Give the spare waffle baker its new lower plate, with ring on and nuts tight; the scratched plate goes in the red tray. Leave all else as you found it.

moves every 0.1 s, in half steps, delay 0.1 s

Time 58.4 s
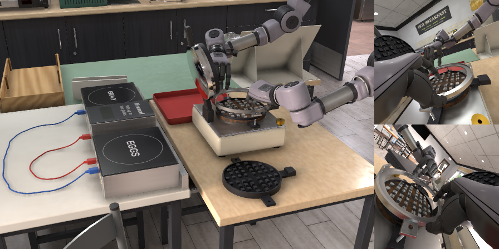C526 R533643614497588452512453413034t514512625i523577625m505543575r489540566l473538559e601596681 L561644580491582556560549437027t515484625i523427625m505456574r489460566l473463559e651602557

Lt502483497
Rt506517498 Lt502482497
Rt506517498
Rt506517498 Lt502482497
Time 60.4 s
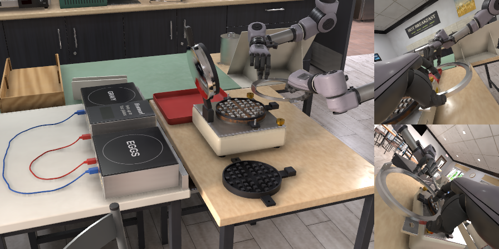C526 R576643642492588453504453412031t514515624i523577625m505543575r489540566l473538559e645603710 L601643605496583556554549431025t515482624i523427625m505456574r489460566l473463559e687605572

R581528541t508520497 L565526552
R560556528496504497500t508521497 L547554540502502500500
R533578511 L522576525
R515590499 L504588511t502478496
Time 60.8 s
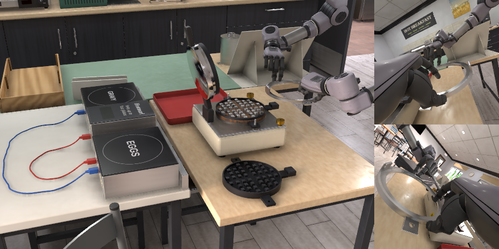C526 R590651651491588453501452412031t514514624i523577625m505543575r489540566l473538559e660598719 L614651613498583556552548430025t515482624i523427625m505456574r489460566l473463559e698603580

R504594493 L495594505
R504592493t509521497 L494592507
R506580493 L496578509
R506560493 L494558509502500502500
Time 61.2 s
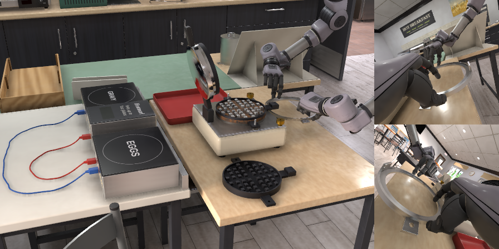C526 R590669651491587452501452412031t515515624i523577625m505543575r489540566l473538559e657601712 L614670613498583556552549430025t515481625i523427625m505456574r489460566l473463559e692604580

R506544491t508522496 L494540507t501478495
R504528493t508520497i500502500 L494526507t501480496i500498501
R503514495t508516498i500505500 L495512505t501484497i500494501
R503506496t509512499i501508500 L497504505t502488497i501492500
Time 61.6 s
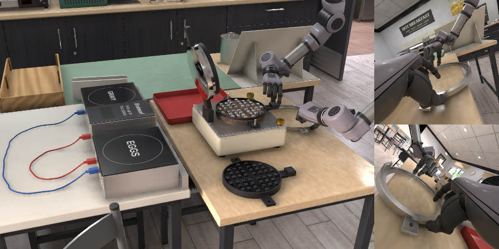C526 R590677651491587452501452412031t515515624i523578625m505543575r489540566l473538559e654603708 L614678613498583556552549430025t515481624i523426626m505456574r489460566l473463559e687605579

R503504496t508509499 L497500504t502490498
R503504496t507507499 L500500502t501492499
R502504498t506505500 L500500500t501494499
R502502500t506502500 L502500498t500495499
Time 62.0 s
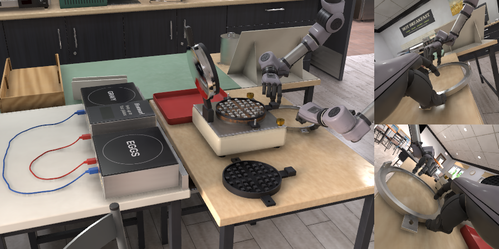C526 R589678652491587452501452412032t517517624i524585625m505543575r489540566l473538559e653603708 L614678613498583556552549430028t516480624i524419625m505456574r489460566l473463559e687606579

R501498504t505500500 L505496495t500498499
R498496508t503498500 L506492491t500499500
R496490509t500496500 L506488489t500502500
R494486509t497493500 L504486491t500507501
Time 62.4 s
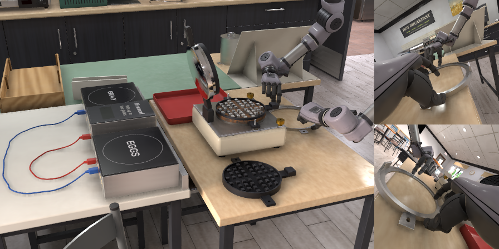C526 R589677653492587452500452412033t522516624i524586625m505543575r489540566l473538559e653603708 L615677611497582557552550430026t516479623i524419625m505456574r489460566l473463559e688605578

R497490505t494492500 L503490495t499509501
Rt494493500
Lt500505500
R500500500 Lt500502500
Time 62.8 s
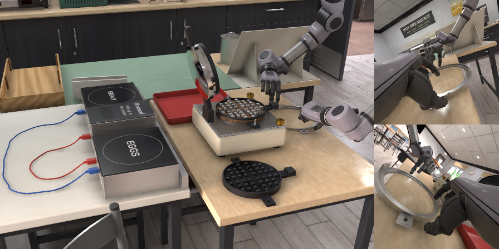C526 R589675654492587452500452413042t516508624i524586625m505543575r489540566l473538559e653603710 L616675610497582557552550430035t515487624i524419625m505456574r489460566l473463559e689605578

R500496500 L500498500
R500480500 L500480500
R500458500 L500458500
R502434502 L500432500
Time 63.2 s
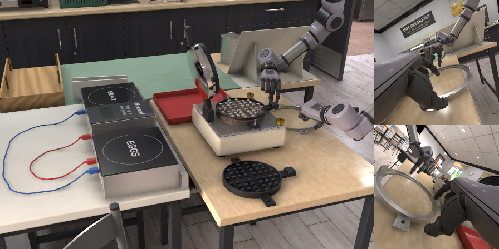C526 R588673654491587452500451413043t515507624i524586625m505543575r489540566l473538559e654602710 L615673610497582557552550430036t515489624i524419625m505456574r489460566l473463559e690605578

R500414500 L500412500
R491402494500500500500 L493400496500498500500
R479398483t500501500i500499500 L480398490498494502500
R458412467502498500500 L459412479495488503500
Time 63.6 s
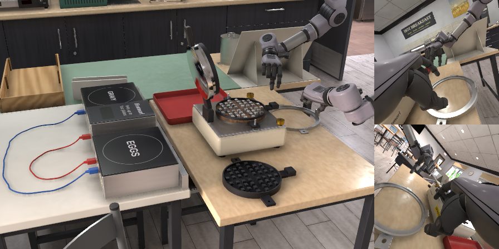C526 R588655653491588452500452412043t515507624i524586625m505543575r489540566l473538559e658599718 L615654610497583556553549430036t515489624i524419625m505456574r489460566l473463559e698603578

R437436450504496503500t500502500 L441436470493482505500
R421462437504496503500t500504500i500496500m500500499 L424462462491478506500t500499500i500501500
R415484434504498501500t499500500i500498500m500501500 L417484459488476508500
R415496434504498501500t500501500i500497500 L417496459488476508500t500495500i500504500m500500499
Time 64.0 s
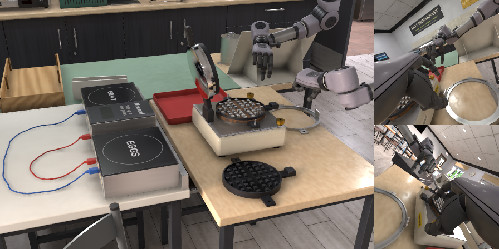C526 R574643642491589455503455411039t515510624i524583625m505543574r489540566l473538559e649602714 L601643603487586549560547435036t515488624i524419625m505456574r489460566l473463559e697603574

R413498433504496503500t500507500i499492500m500500498r500500498l500500499 L417498459488476508500t500499500i500501500m500500499
R413498433505496503500t500501500i500500501m500499500r500499500l500500501 L417500459486474507500t500497500i500503500
R413498433505496503500t501503500i500496500l500499500 L416500461486474507500t500501500i500500501m500500501
R414498432505498503500t500498500i500504500m500500501r500500501l500500501 L418500461486474507500m500500501
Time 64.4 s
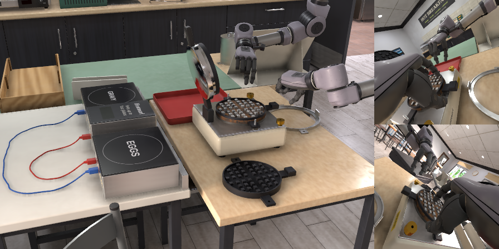C526 R556643629491590457506458410034t515513624i523579626m505543573r489540565l473538559e631605698 L583643594475589538569544442032t515486624i523422625m505456574r489460566l473463559e688605571

R415500434505498503500i500501500 L418500461486476507500t500501500
R421500437505498503500t500499500i500502500 L422500462488476508500t500499500
R428502445504498501500 L429502465489478506500t500499500i500500499
R452512464504498501500 L453514478493486505500
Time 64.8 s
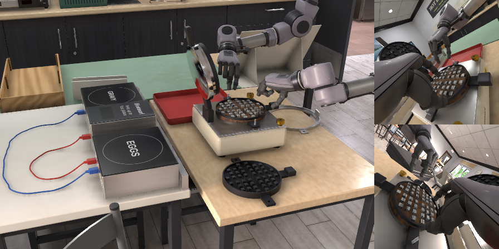C526 R538643615491591460508461408036t515512624i524581626m505543574r489540566l473538560e613602684 L566643585465590525576543451032t515486624i523421626m505456574r489460566l473463559e678606570

R477524483 L478524489495492503500
R495520495 L496522497
hold
R498500500
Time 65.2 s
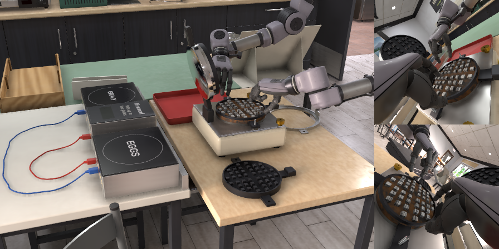C526 R534647611491592461509462408035t515512624i524581626m505543574r489540566l473538560e604598679 L561647583462590520577543454032t515486624i523421625m505456574r489460566l473463559e674607571

hold
R502504502 L502502502
R500516500 L500514502
R500528500 L500528502
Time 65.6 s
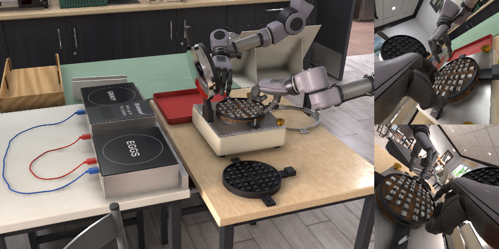C526 R534648612491592461509462408035t515512624i524581626m505543574r489540566l473538560e604598679 L561648583462590520577543454032t515486624i523421625m505456574r489460566l473463559e674607571

R503534495 L495534505
R506532491 L492532509
R511522484 L487520514
R512508482 L485508515
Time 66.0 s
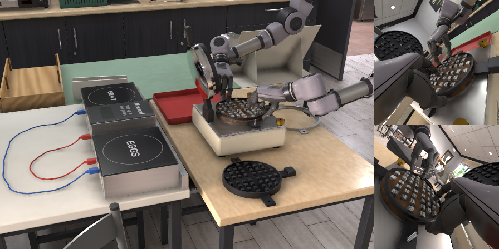C526 R534654610491592461509462408036t515512624i524581626m505543574r489540566l473538560e603597677 L560654584462590520577543454032t515486624i523421625m505456574r489460566l473463559e672607573

R515502478 L484500517
R517502477t502504500 L484500517
R517502477t503509501 L482500517t502494500
R517502477t506513501 L482502517t503489500
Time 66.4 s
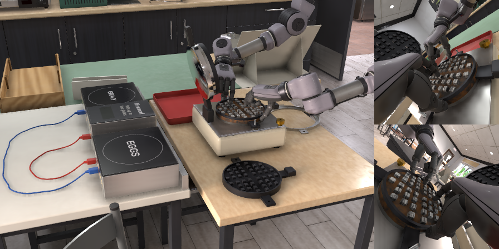C526 R536654607490592462509463407046t510501624i524581626m505543574r489540566l473538560e605598675 L557654587463591520578542453042t512496624i523421625m505456574r489460566l473463559e669607575

R517504479t508517501 L487502514t505484500
Rt511522501 Lt506479500
Rt513526501 Lt507476500
R511502488t514529500 L492500509t508473500
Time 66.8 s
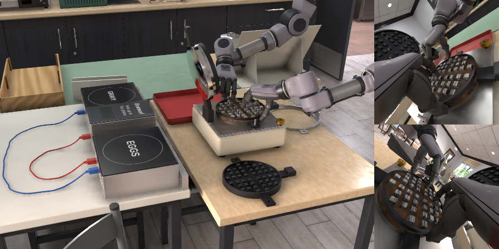C526 R537654606490592463510464407050t507497623i524581626m505543574r489540566l473538560e606598675 L556654588464591519578541453047t511500623i523421625m505456574r489460566l473463559e668607576

R511496488t516532499 L492494509t509470499
R511486488t516535498 L492484509t509467498
R511472488t517536498 L494470507t510465497
R508460489t517536497 L493454505t510462497
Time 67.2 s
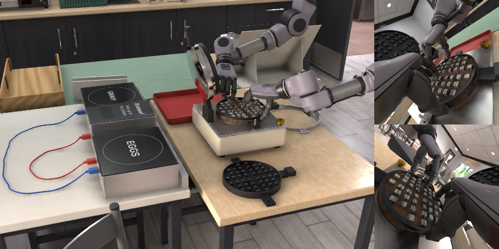C526 R537652606490592463510464407048t509499623i524581626m505543574r489540566l473538560e606599675 L556653588464591519578541452047t511501623i523421625m505456574r489460566l473463559e668607576

R506452489t517536497 L493448505t511460496
R508452489t517537496 L495446505t511460496
R508456489t516538496 L495450505t511459496
R508464491t515538496 L495456505t511459496
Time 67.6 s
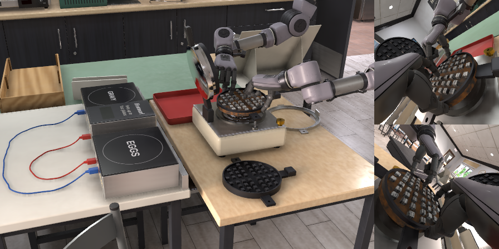C526 R536643607490592463510464407046t513502624i524581626m505543574r489540566l473538560e607599676 L557644587463591519578541452045t513499624i523421625m505456574r489460566l473463559e670607575

R508478491t515538495 L491472506
R508488489t515537495
L490490508
hold
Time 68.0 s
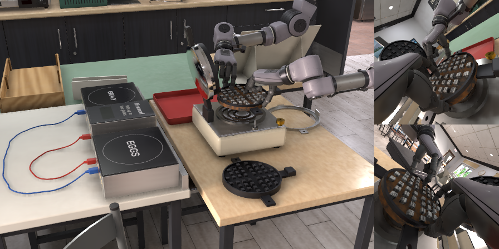C526 R536640607490592463511464407043t514504624i524581626m505543574r489540566l473538560e608599677 L558640587464591519578541452044t514498624i523421625m505456574r489460566l473463559e671607573

Rt514537494 Lt509460495
hold
hold
hold
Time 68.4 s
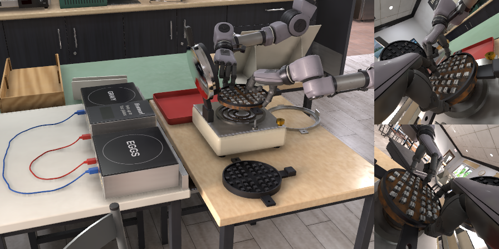C526 R536640607490592463511464407042t514505624i524581626m505543574r489540566l473538560e607599677 L558640587464591519578541452044t514498624i523421625m505456574r489460566l473463559e671607573

hold
hold
hold
hold
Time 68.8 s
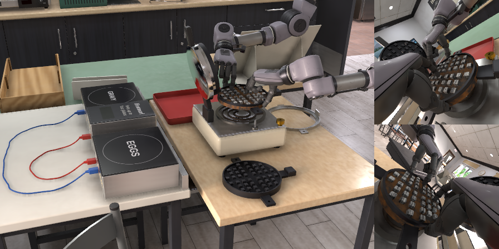C526 R536640607490592463511464407041t514506624i524581626m505543574r489540566l473538560e607599677 L558640587464591519578541452044t514498624i523421625m505456574r489460566l473463559e671607573

hold
hold
Lt508459494
hold
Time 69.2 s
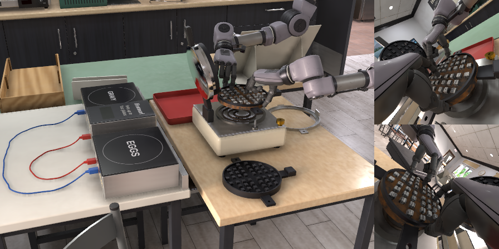C526 R536640607490592463511464407041t514506624i524581626m505543574r489540566l473538560e607599677 L558640587464591519578541452044t514498624i523421625m505456574r489460566l473463559e671607573

hold
hold
hold
Rt513536493 Lt510460494
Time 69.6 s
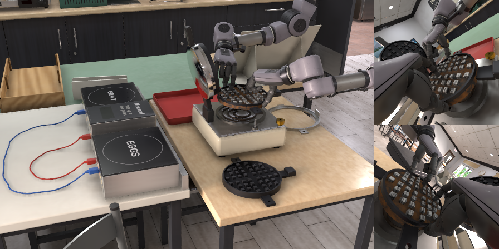C526 R536640607490592463511464407041t514506624i524581626m505543574r489540566l473538560e607599677 L558640587464591519578541452043t513497624i523421625m505456574r489460566l473463559e671607573

hold
hold
R511498486
hold
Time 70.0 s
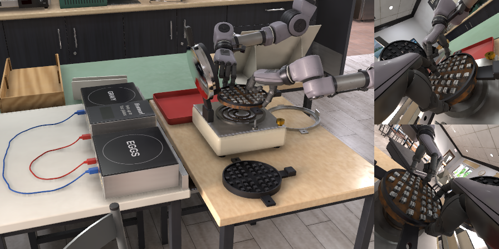C526 R536640608490592463511464407040t514507624i524581626m505543574r489540566l473538560e607599677 L558640587464591519578541452044t513497624i523421625m505456574r489460566l473463559e671607573

Rt513535493 Lt510459494
hold
Rt514536493
hold
Rt514535493 B500499501
Lt511459493 B500493504
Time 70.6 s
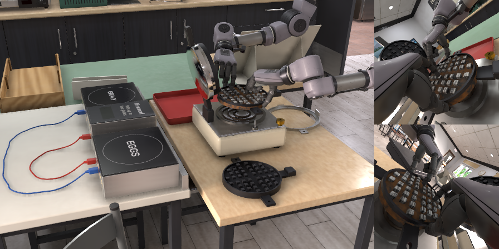C526 R536640608490592463511464407040t514507624i524581626m505543574r489540566l473538560e607599677 L558640587464591519578541452044t513497624i523421625m505456574r489460566l473463559e671607573

B501484510
B502473518
B502464524
B503455529
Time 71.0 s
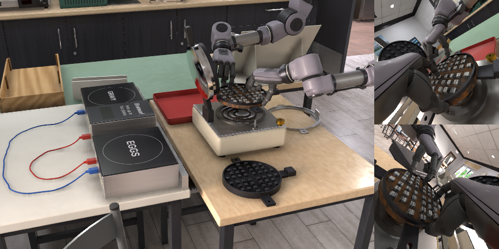C526 R535640610491592463514464408040t514507624i524581626m505543574r489540566l473538560e604599681 L557640590463591518579541455044t514497624i523421625m505456574r489460566l473463559e671607579

Lt510458493 B504448534
B505441539
Rt514535494 B505436542
B505432545
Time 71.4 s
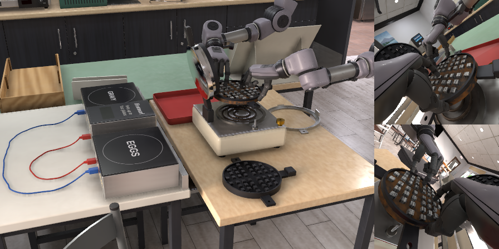C526 R530640618495592462523464410040t514507624i524581626m505543574r489540566l473538560e593599694 L554640600461591514583541463044t514497624i523421625m505456574r489460566l473463559e669607599

Rt514534494 Lt509458493 B506428547
B506429547
B507428547
B506430546
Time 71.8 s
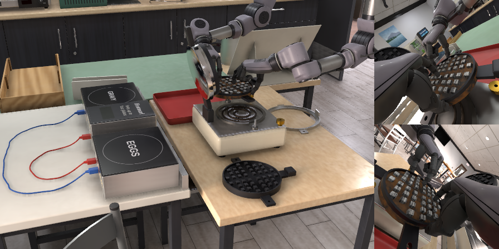C526 R523640627500592462535464414040t514507624i524581626m505543574r489540566l473538560e575599711 L549640613460591509588541475043t514497624i523421625m505456574r489460566l473463559e663607627

Lt509458492 B506433544
B505437542
B504443538
B504450533
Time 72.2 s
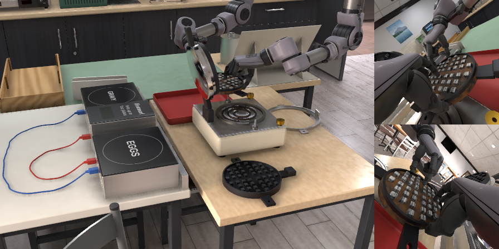C526 R515640635505592462546464419041t514507624i524581626m505543574r489540566l473538560e556599725 L543640624459591503590541486043t514496624i523421625m505456574r489460566l473463559e653607653

B503458527
B502467521
B501477516
B501487509
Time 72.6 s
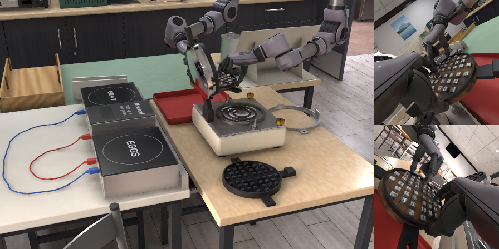C526 R509640640508592462552464423041t514506624i524581626m505543574r489540566l473538560e540599733 L538641631459591500591541493042t514496624i523421625m505456574r489460566l473463559e644607671

B501493504
B501488506
Rt515534494 B503474512
B506459519
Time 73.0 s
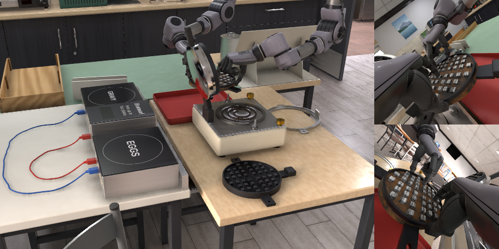C526 R508640640509592462553464424041t514506624i524581626m505543574r489540566l473538560e538599734 L537640632459591499591541495042t513496624i523421625m505456574r489460566l473463559e643607673

B509448524
B510441527
B510440527
B509444526
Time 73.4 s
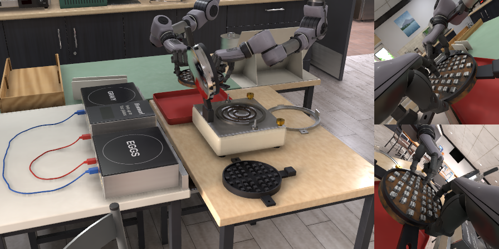C526 R496640647511592463559464427041t514506624i524581626m505543574r489540566l473538560e522599742 L525640640459591497591541501042t513496624i523421625m505456574r489460566l473463559e630607687

B507454522
B505465517
B502481509
hold
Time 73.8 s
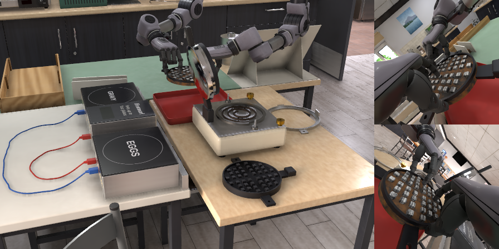C526 R485640652513592464563464431041t514506624i524581626m505543574r489540566l473538560e504599749 L515640647459591494591541506042t514496624i523421625m505456574r489460566l473463559e616607701

hold
hold
hold
hold
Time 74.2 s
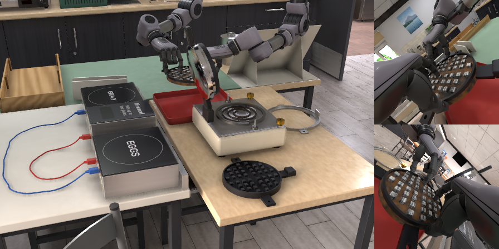C526 R486640651513592464563464431041t514506624i524581626m505543574r489540566l473538560e503599749 L516640647460591494591541506042t514496624i523421625m505456574r489460566l473463559e615607702

hold
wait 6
Rt515534495
hold
hold
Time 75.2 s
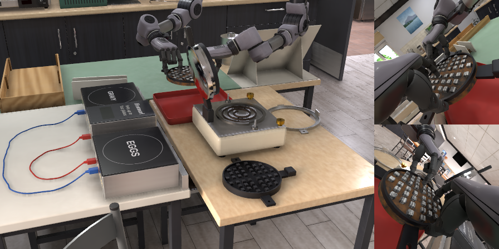C526 R486640651513592464563464431042t514506624i524581626m505543574r489540566l473538560e503599749 L516640647460591494591541506042t514495624i523421625m505456574r489460566l473463559e615607702

hold
hold
R519498498t515536494 L487490503
R529498510499504494500t515537494 L497490514501500504500
R543500527499506494500 L511492529
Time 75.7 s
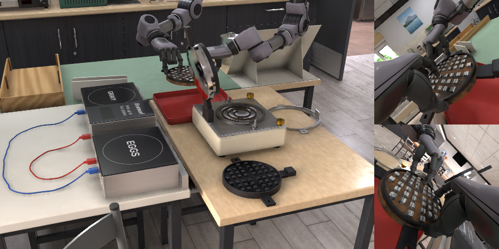C526 R486640651513592464563464431043t514504624i524581626m505543574r489540566l473538560e503599749 L516640647459591494591541506041t514495624i523421625m505456574r489460566l473463559e615607702

R556514544499508494500 L524504544501502504500
R561530549500508492500t515537493 L528522551501504504500
R549556532t515538493 L515548536
R531576510 L497570516
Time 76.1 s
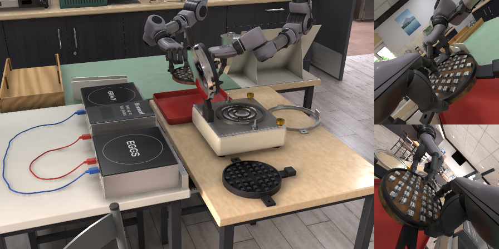C526 R493643660513592463561464429043t514504624i524581626m505543574r489540566l473538560e511604758 L523643655460591495591540503041t514495624i523421625m505456574r489460566l473463559e622607709

R517586495497504493500 L485580503
R515586495 L484580501
R519584496t514538493 L485578501
R519580496t514537493 L485574501
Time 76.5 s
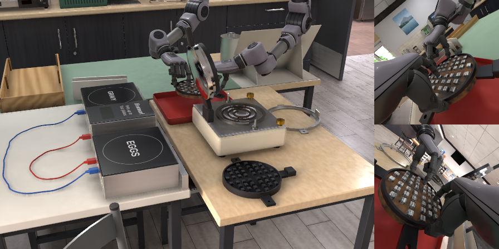C526 R494660662513592462560462429042t514506624i524581626m505543574r489540566l473538560e511604758 L524660657460591495591541503041t514495624i523421625m505456574r489460566l473463559e620607710

R520562494 L484556501
R520542494 L481536502
R520526494 L481522502
R520520494t514534494i500503500 L483512503t509464494i500497500
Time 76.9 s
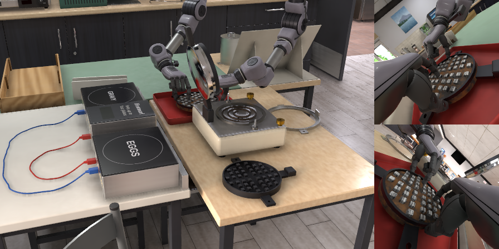C526 R494674662513592462560462429041t515507624i524581626m505543574r489540566l473538560e508602753 L525674657460591495591541503041t514494624i523421625m505456574r489460566l473463559e615607708

R518510493t514530495i500506500 L485502501t510468495i501493500
R515502495t515526497i501509500 L487498502t510472497i501490500
R513502497t514521499i501510500 L491498502t510477499i501489500
R511502498t514516502i501511500 L493498503t509481501i501490500
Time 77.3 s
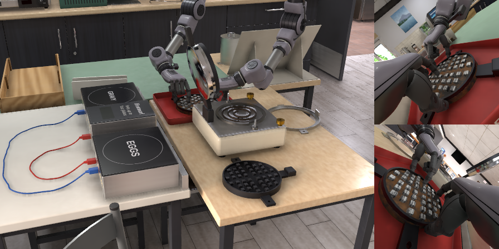C526 R494676662513592462560462429044t516507624i524588626m505543574r489540566l473538560e507601751 L525676656460591495591540503044t515494624i524413625m505456574r489460566l473463559e614607708

R510502500t513512502i501508500 L497498504t508484501
R510504502t511510502 L499498504t507486501
R507506504501502496500t509508501 L501500504t506487501
R505506505t508505501 L504500503t505490501
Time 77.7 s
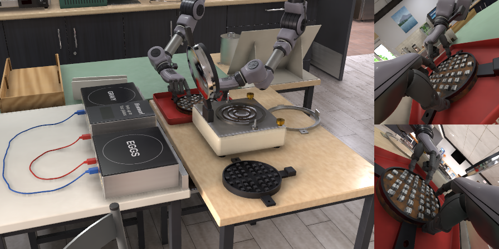C526 R493676661514592462559462429049t520506626i525597626m505543574r489540566l473538560e506601751 L525676656459591495591541503048t518493625i525405625m505456574r489460566l473463559e615607708

R505506505t507502500 L505500503t504492501
R503506507t505499500 L505500503t503495500
R501506506t503497500 L505500503t502498500
R499504506t502494499 L508500502t501501500
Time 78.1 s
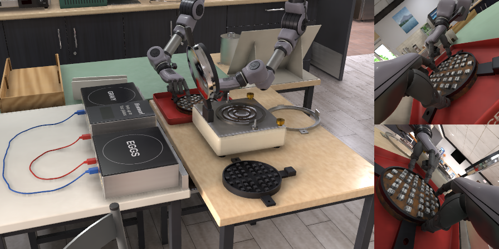C526 R492676662514592463559462429047t522508627i525597626m505543574r489540566l473538560e506600750 L526676655458591495591542504045t519491626i525405625m505456574r489460566l473463559e615607708

R496502507t500490499 L510496500t500504500
R492498509t499488498 L515492499t498507499
R488492508t497487498 L513490498t496510498
R489490506t496488497 L511488498t496509498
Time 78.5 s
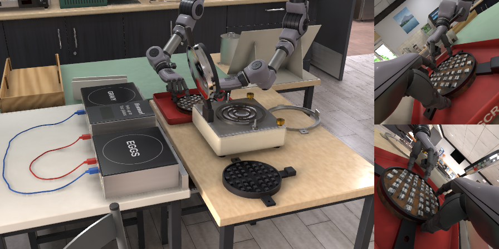C526 R491675662514592463558462429052t522504626i525597626m505543574r489540566l473538560e505600751 L528675655458591495591542504048t520494626i525405625m505456574r489460566l473463559e617607708

R493490503t495494498 L504490499t497506499
R498496500t495499500
hold
hold
